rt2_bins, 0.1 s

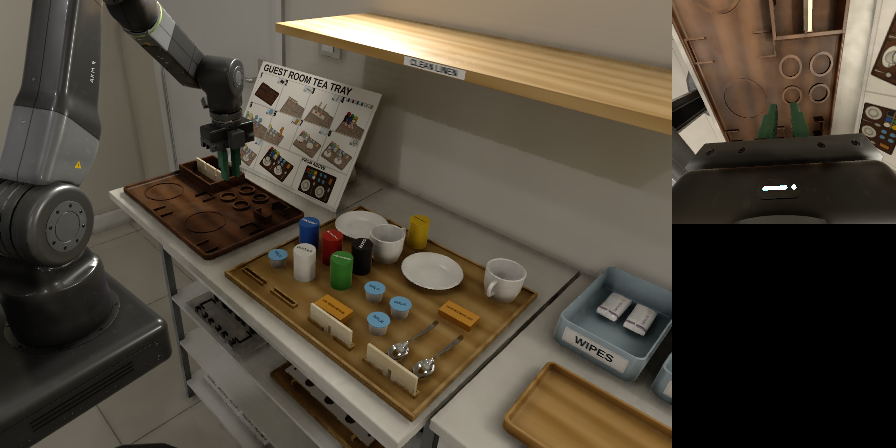R 514 137 961, 0 1 -100, 100 -10 0, 18. Base. Camera -119 -700 1459, 66 54 -52, 65 -76 4

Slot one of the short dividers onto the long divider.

0 122 110 129 128 129 130 213 128 128 128
